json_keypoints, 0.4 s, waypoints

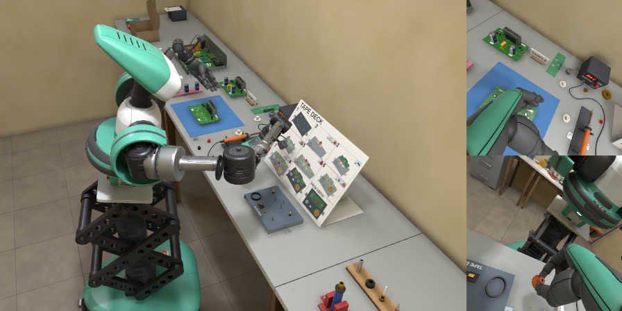R 427 -78 101, -7 -2 -100, -100 0 7, 0, tips 15 37 124, 16 58 125, 7 45 64, -10 41 57, -22 41 52. L 365 424 203, 33 -72 -61, -53 -67 52, 96, tips 15 12 123, 21 -106 124, 4 -106 125, -13 -107 122, -28 -104 102. Base. Camera 127 -1288 1096, 16 79 -60, 98 -19 2
{"right": {"points": [435.3, -75.4, 220.9, 437.2, -77.9, 100.5, 417.2, -77.9, 101.9], "thumb": [15.0, 36.6, 123.7], "index": [15.8, 58.3, 125.2], "middle": [6.5, 44.8, 64.1], "ring": [-9.5, 40.9, 57.4], "little": [-21.6, 41.1, 51.7]}, "left": {"points": [325.9, 511.3, 276.1, 334.7, 385.4, 233.2, 395.9, 463.6, 173.2], "thumb": [15.1, 12.0, 123.1], "index": [21.1, -105.7, 124.2], "middle": [4.0, -106.2, 125.3], "ring": [-12.6, -106.9, 121.5], "little": [-28.1, -104.4, 102.2]}, "base": [0.0, 0.0, 0.000]}

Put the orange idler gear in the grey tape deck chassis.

{"right": {"points": [441.7, -84.6, 241.3, 444.8, -89.4, 121.0, 425.8, -83.0, 121.9], "thumb": [15.9, 46.1, 120.5], "index": [17.5, 47.9, 122.0], "middle": [6.5, 44.6, 64.0], "ring": [-10.0, 41.7, 56.6], "little": [-20.8, 39.9, 52.9]}, "left": {"points": [326.0, 511.0, 276.2, 334.8, 385.1, 233.2, 396.0, 463.3, 173.2]}}
